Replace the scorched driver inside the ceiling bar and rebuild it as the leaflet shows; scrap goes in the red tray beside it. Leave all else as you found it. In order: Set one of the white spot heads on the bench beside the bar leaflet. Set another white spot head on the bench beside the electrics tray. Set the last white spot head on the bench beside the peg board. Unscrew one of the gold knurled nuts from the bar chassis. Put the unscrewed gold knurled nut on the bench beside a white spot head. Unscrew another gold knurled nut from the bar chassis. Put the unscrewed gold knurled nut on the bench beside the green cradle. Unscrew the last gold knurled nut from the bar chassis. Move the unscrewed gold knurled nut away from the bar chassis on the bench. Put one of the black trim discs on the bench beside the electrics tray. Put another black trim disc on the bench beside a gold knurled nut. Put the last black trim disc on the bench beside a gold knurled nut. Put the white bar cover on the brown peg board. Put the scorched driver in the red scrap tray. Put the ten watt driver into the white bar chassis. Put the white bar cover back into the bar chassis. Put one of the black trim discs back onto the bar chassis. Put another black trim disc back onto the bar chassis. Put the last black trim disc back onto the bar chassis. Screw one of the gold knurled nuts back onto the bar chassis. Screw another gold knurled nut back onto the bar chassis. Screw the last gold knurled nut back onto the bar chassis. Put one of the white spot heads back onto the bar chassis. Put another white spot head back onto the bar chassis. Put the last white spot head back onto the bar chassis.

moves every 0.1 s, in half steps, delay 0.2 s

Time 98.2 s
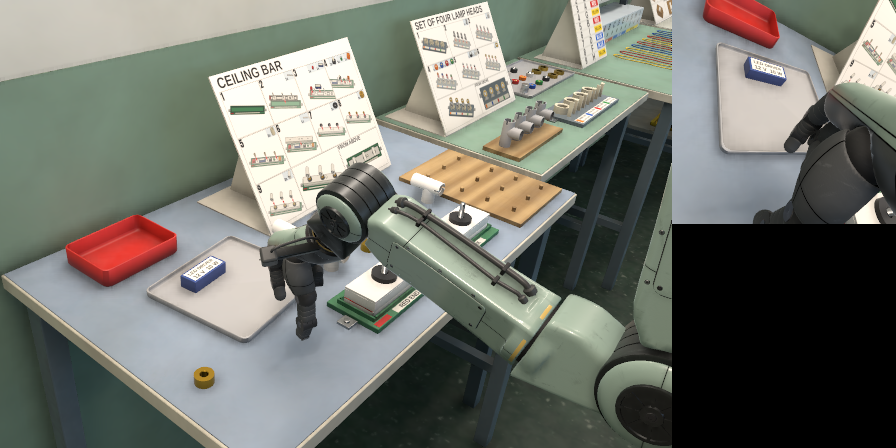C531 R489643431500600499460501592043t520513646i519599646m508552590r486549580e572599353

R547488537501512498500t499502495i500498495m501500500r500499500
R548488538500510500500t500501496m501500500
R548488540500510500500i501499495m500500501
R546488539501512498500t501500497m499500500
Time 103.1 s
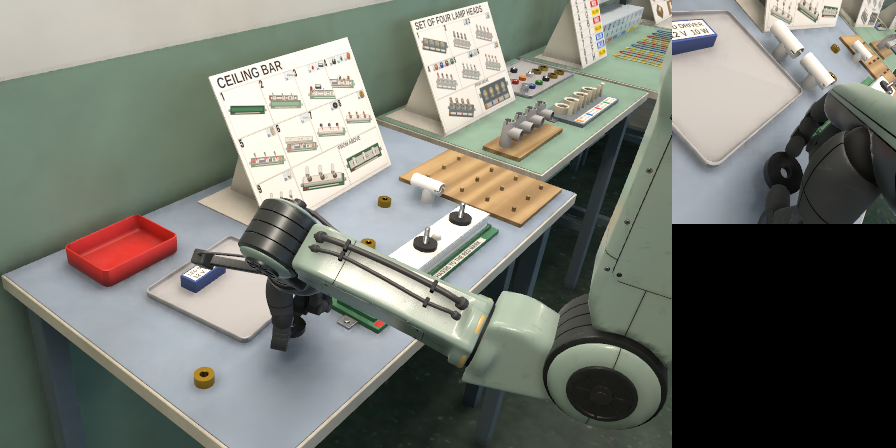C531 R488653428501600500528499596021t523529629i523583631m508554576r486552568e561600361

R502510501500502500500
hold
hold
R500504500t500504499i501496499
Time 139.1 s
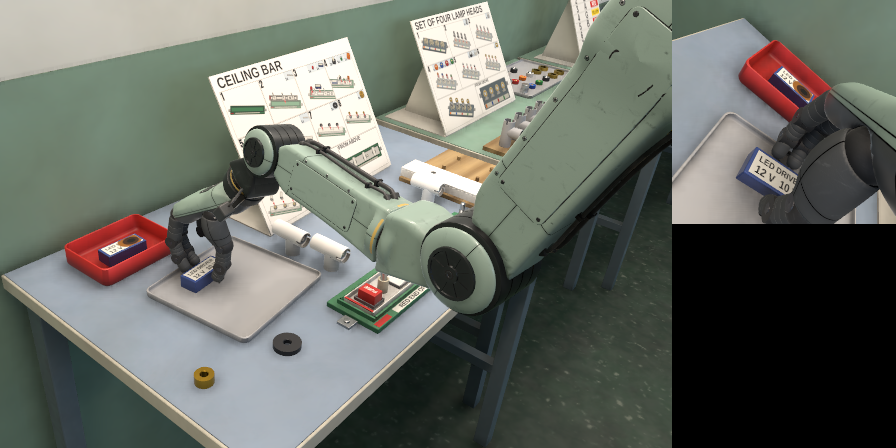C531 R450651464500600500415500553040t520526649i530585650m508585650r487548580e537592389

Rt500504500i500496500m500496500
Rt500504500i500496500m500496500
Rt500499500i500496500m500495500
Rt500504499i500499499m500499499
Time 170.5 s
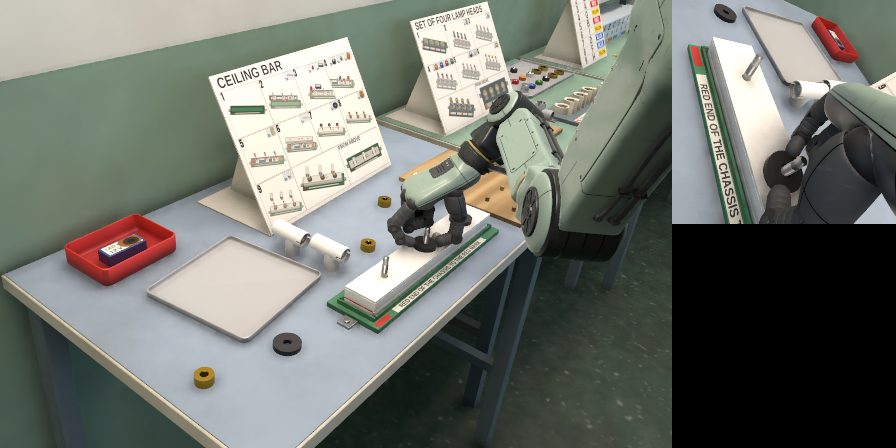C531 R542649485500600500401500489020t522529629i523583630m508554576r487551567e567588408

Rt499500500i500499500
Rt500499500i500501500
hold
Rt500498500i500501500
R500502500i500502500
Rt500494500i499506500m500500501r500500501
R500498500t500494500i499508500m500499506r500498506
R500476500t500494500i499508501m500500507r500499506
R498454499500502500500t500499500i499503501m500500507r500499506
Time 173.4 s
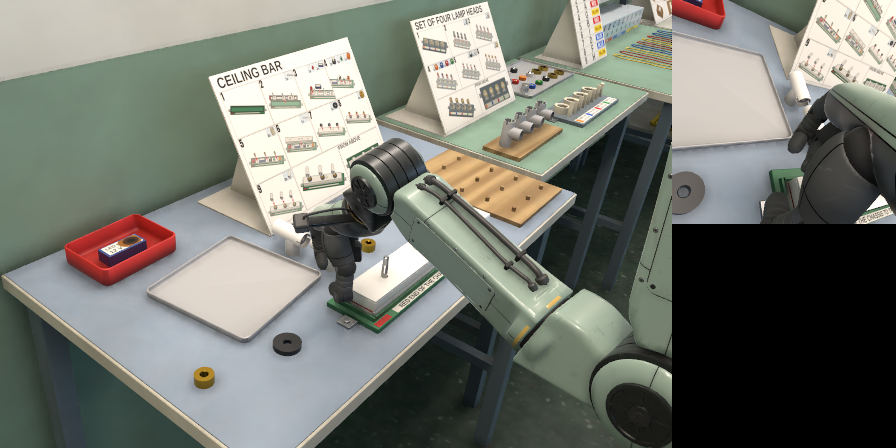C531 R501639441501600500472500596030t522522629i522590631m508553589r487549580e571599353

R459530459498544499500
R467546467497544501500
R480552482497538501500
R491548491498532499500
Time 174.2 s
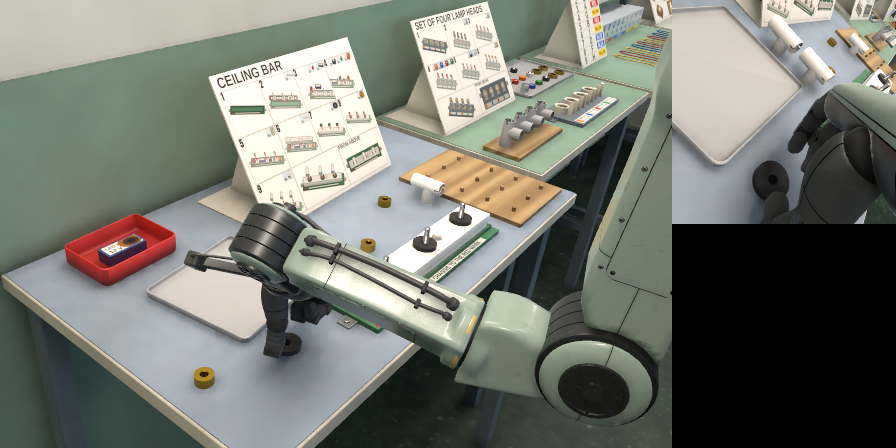C531 R487653427500600501533499595030t522522629i522590631m508553589r487549580e560600362

R500518500
R500536500
R500534500
R502522501
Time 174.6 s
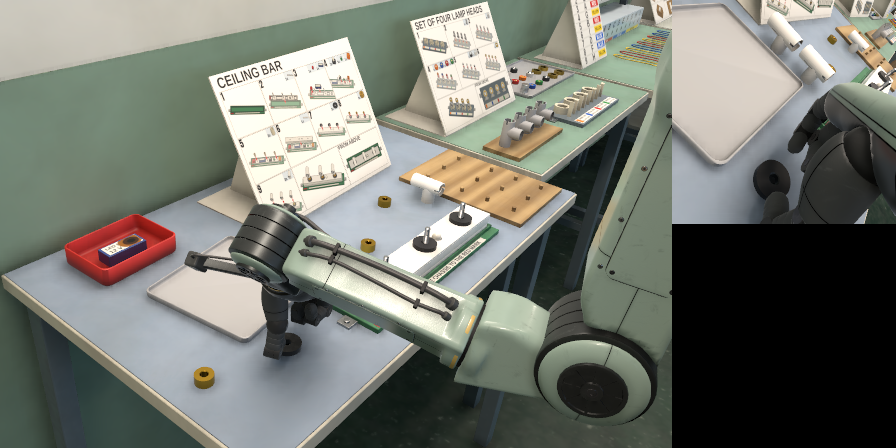C531 R487653427500600500533500595030t522522629i522590631m508553589r487549580e560600362

R500510500
hold
Ri500501501
hold
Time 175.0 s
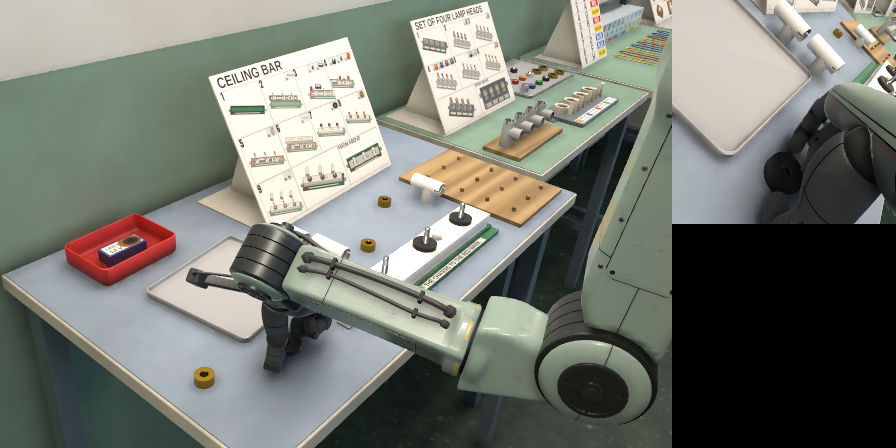C531 R487659428500600500533500594029t522522629i522589630m508553589r487549580e560600362

Rt500502500i500499501
Rt500505500i500496501
hold
Rt500504500i500495501
Rt500504500i500495500
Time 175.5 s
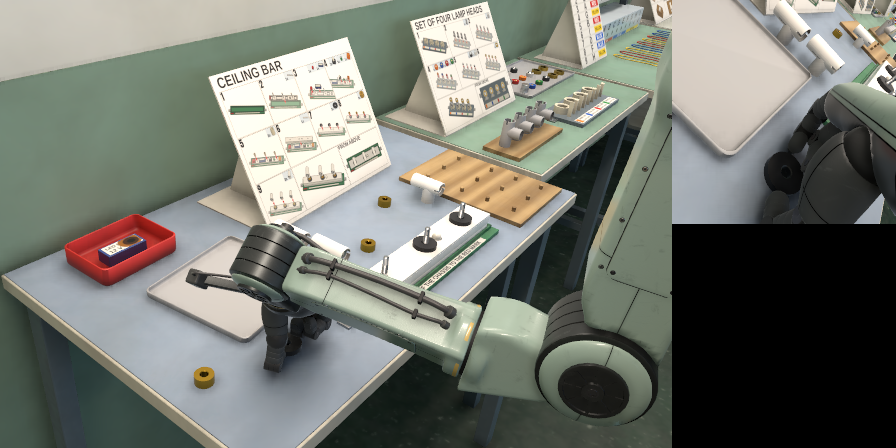C531 R487659428500600501533499594028t522524629i522589630m508553589r487549580e560600362

hold
Ri500495500
Rt500498500i500499500
Rt501501499i501497499m500500498r500500498
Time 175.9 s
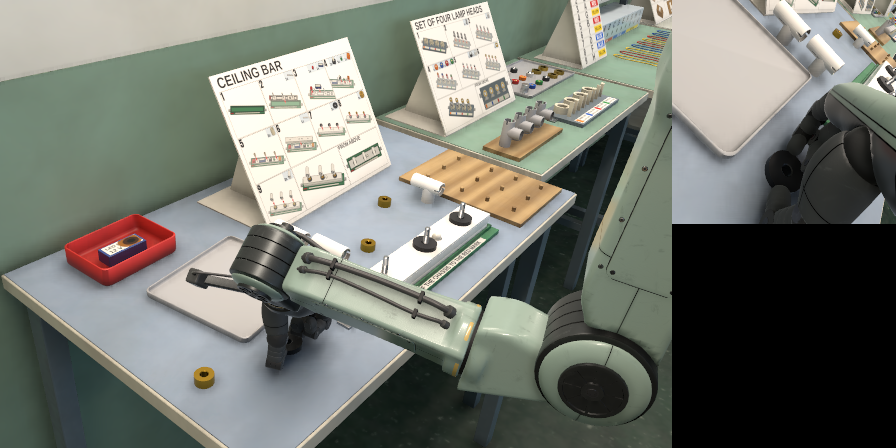C531 R487659428500600501533499594021t522529629i522585630m508553589r487549580e560600362

Rt501503498i501495498m500500496r500500496
R501500498t501504499i501495499
R503482499500494500500t500505499i500495499m500500496r500500496
R504458502500490500500i500495499m500500496r500500497
R511436510500488500500m500500496r500500497
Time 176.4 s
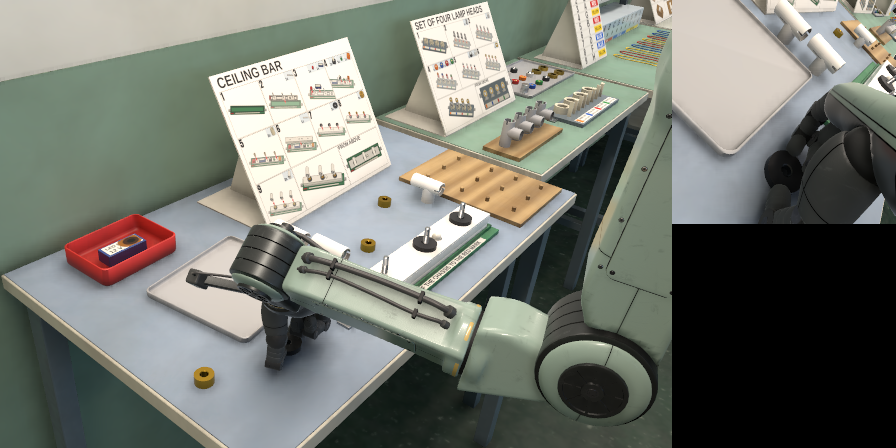C531 R487659427500600500532500595020t522529628i523584629m508553586r487549576e560600362

R520424518500484500500i501495499m500500496r500501497
R532436530500482500500t501505498i501495499m500500496r500501497
R547454542498484499500r500501497
R561472555500482500500t501506499m500500497r500501497
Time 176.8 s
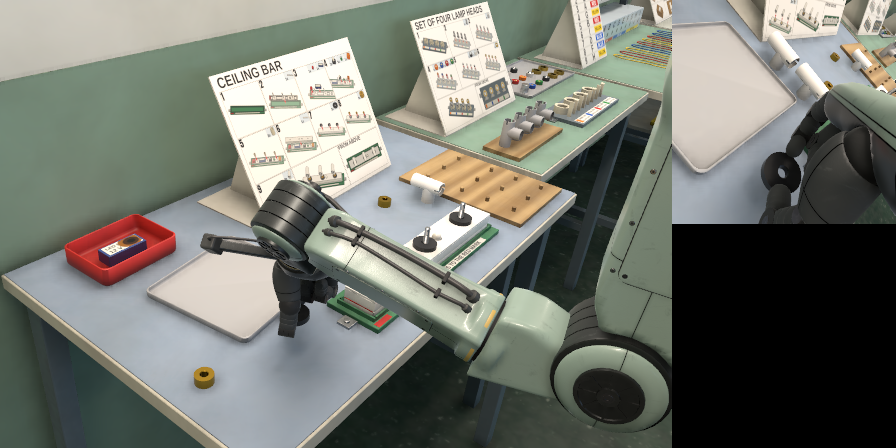C531 R490645430500600500521500598019t522529629i523583630m508553581r487549572e563600360

R571482562500480500500
R572486562500482500500t500506499i501494499m500501498r500501498
R569488561503484499500
R567490560503482499500
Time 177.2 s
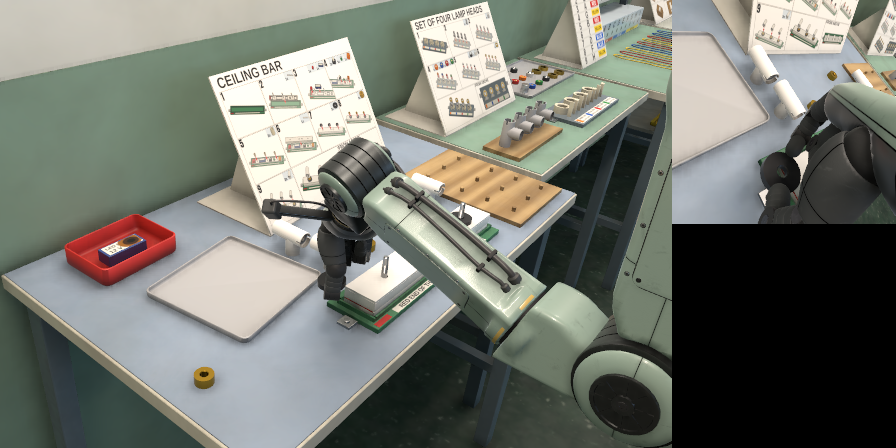C531 R504639443500600499507501600019t523530629i523583630m508553577r487551569e568600356

R569488561503482499500
R558494551503486499500
R539504534502490501500
R522508519502494501500
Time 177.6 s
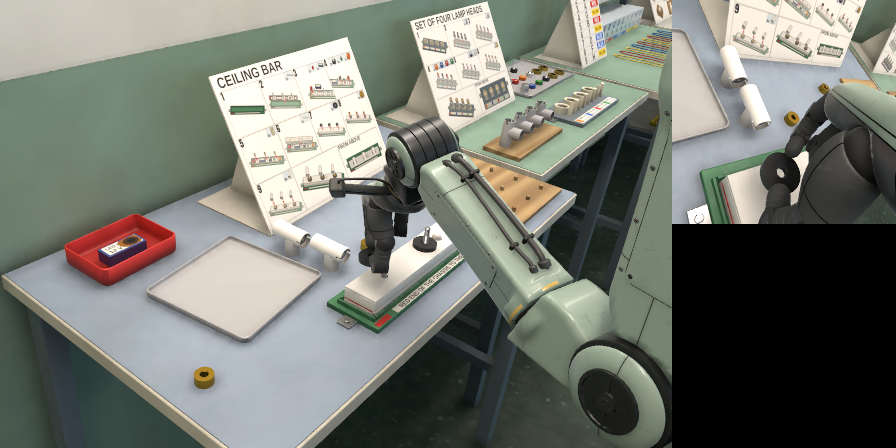C531 R518636455500600499495501600019t522530629i523583631m508554576r487551568e567600354

hold
R500502500501500498500
hold
R500500500
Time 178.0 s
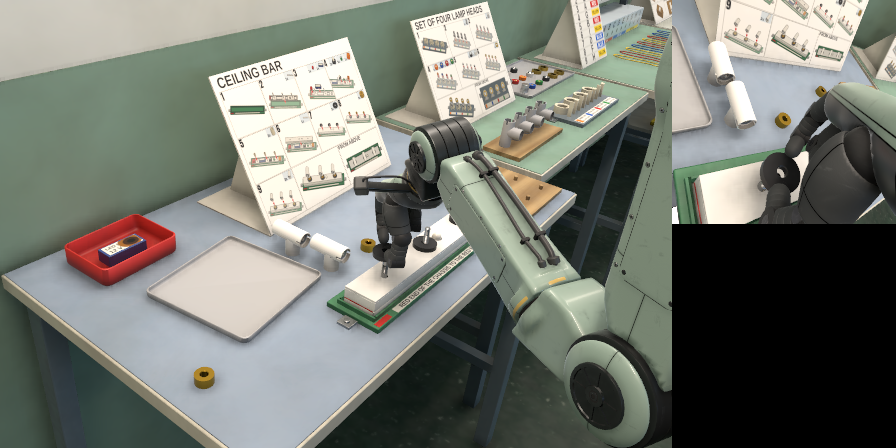C531 R523637460499600500489500599019t522530629i523583631m508554576r487551568e566600354

R502504501
R503510499
R503516499
R502516501
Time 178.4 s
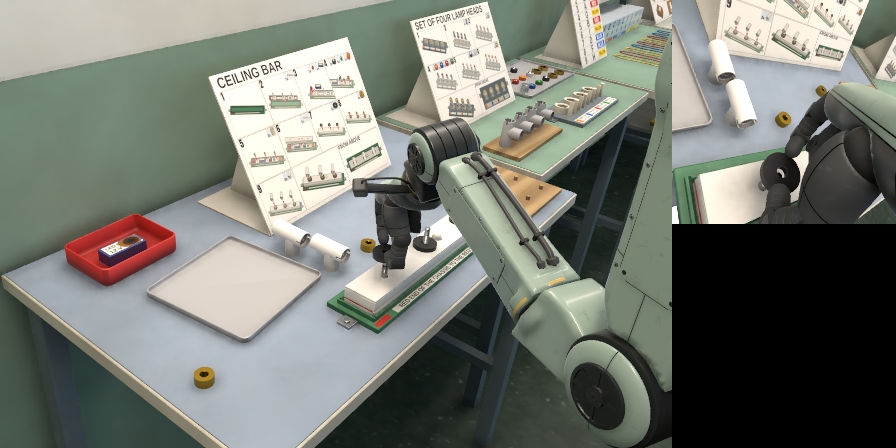C531 R523638460500600500489500599019t522530629i523583631m508554576r487551568e566600354

R500522500
R500530500
R500532500
R500528500
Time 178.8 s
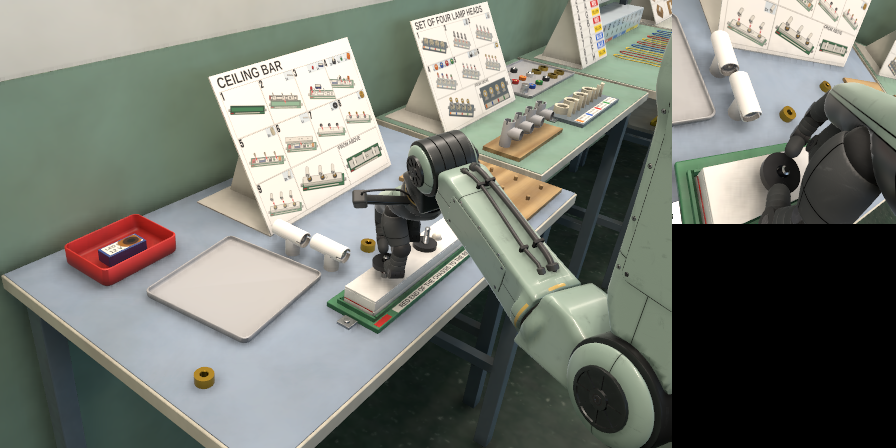C531 R524643460500600500489500599019t522530629i523583631m508554576r487551568e567600353

R500520500
hold
hold
Rt500504499i500496499
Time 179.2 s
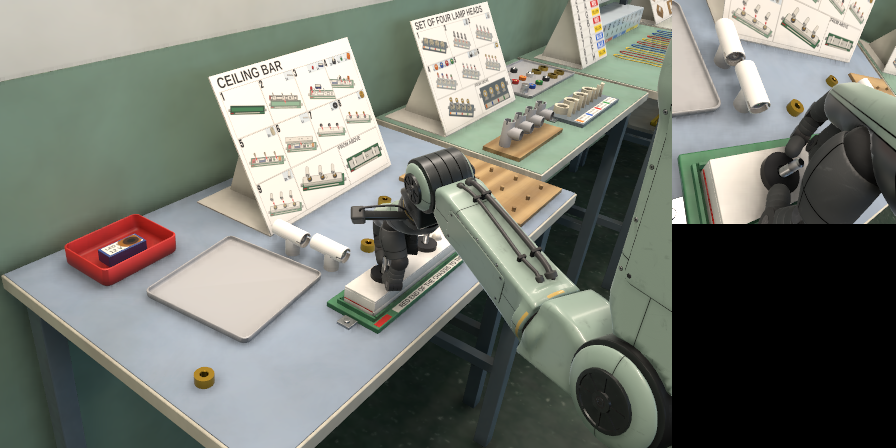C531 R524648460500600500489500599019t522530629i523583631m508554576r487551568e567600353

Rt500501500i500499500
Rt500499500i500501500
hold
Rt500498500i500502500
hold
Rt500496500i500504500
R500496500t500494500i499506500m500499504r500499504
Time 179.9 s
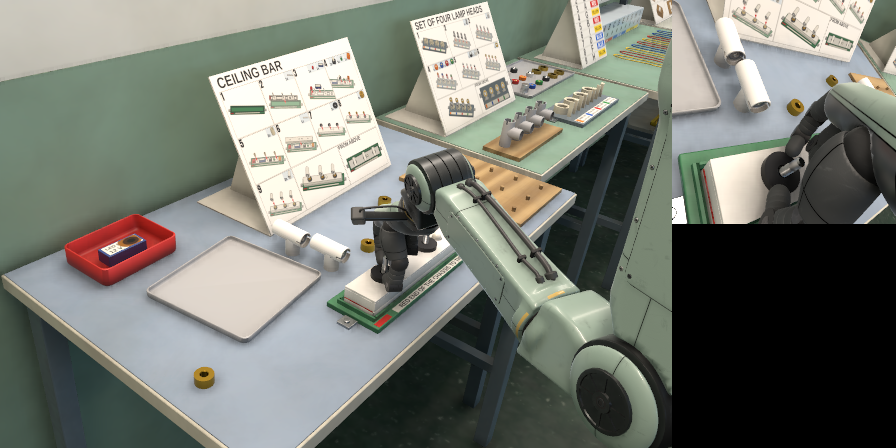C531 R524648460500600500489500599021t522529629i523584631m508554576r487551568e567600352

R500476500t500495500m500500507r500498507
R498454499m500500507r500497508
R494444495m500500507r500499507
R487448490m500499506r500500505
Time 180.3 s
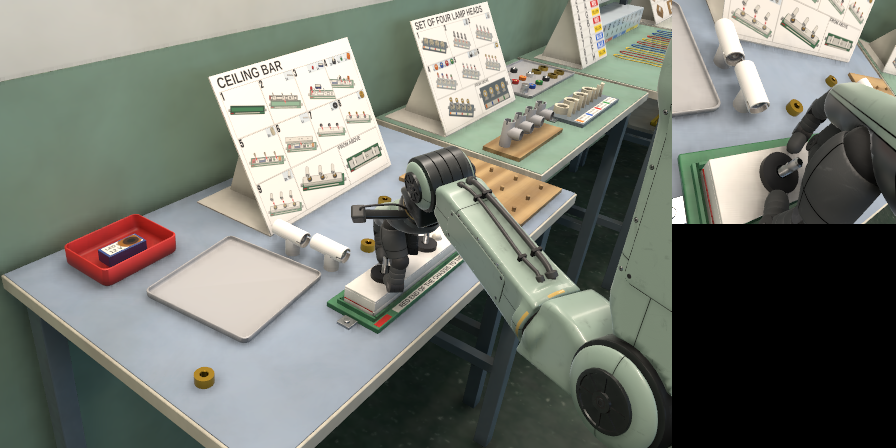C531 R524646460500600500490500599029t522523629i522590631m508553580r487550571e567600353

R473468478m500499505r500500503
R461490471
R466510473r500500501
R476520480m500500501
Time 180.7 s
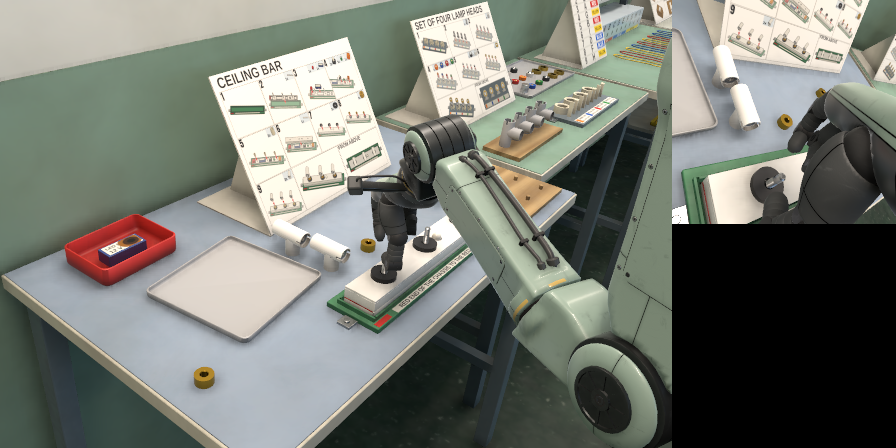C531 R521636457500600500490500599030t522522629i522590631m508552588r487549579e567600353

R489516490
hold
hold
R500500500
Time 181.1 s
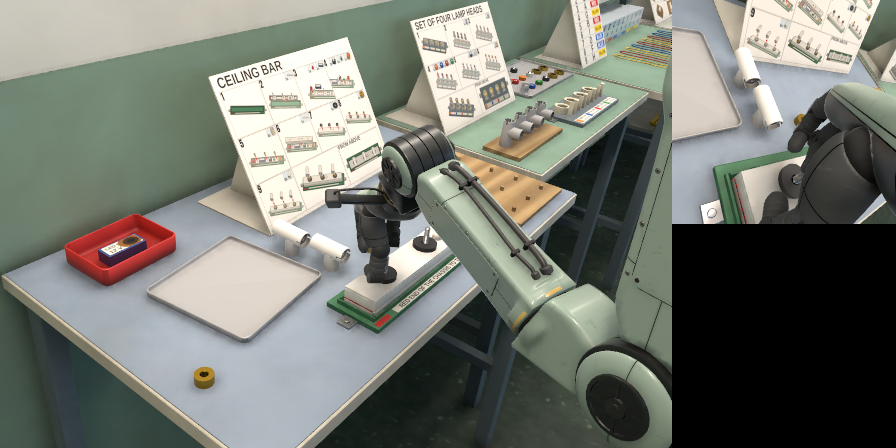C531 R515638453500600500490500599030t522522629i522590631m508552589r487549580e568600353

hold
Rt500498504i500503506m500500505
Rt500490514i501514516m499506526
Rt500477519i504527518m498534551
Rt499469514i505528511m499563552
